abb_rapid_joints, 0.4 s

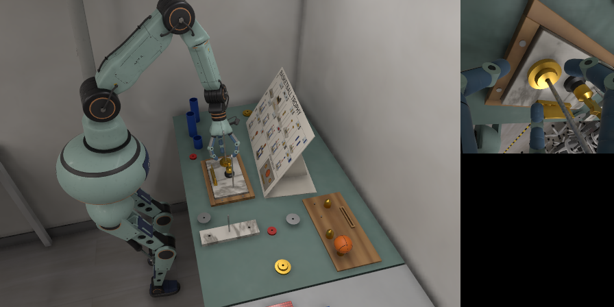R joints -11 40 121 -55 28 153, 384 -12 55, 0 -36 -93, 0 -93 36, 69, tips 0 -43 145, 37 21 145, -37 21 145. Torso joints 291. Base. Camera 213 -1072 1010, 14 74 -66, 97 -22 -4
MoveAbsJ [-10.9,39.9,120.6,-54.5,27.5,152.9], vmax, fine, tool0;
g_MoveTo 69.1;
Set_thumb [0.0,-42.7,144.8];
Set_index [36.8,21.3,144.7];
Set_middle [-36.8,21.1,144.7];
Set_torso [291.2];
Set_base [0.0,0.0,0.0];

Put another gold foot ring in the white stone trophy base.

MoveAbsJ [-15.4,34.6,117.8,-40.5,33.0,140.4], vmax, fine, tool0;
g_MoveTo 51.1;
Set_thumb [0.0,-36.8,142.5];
Set_index [30.7,17.9,142.4];
Set_middle [-30.3,17.4,142.4];
Set_base [0.1,0.0,0.0];
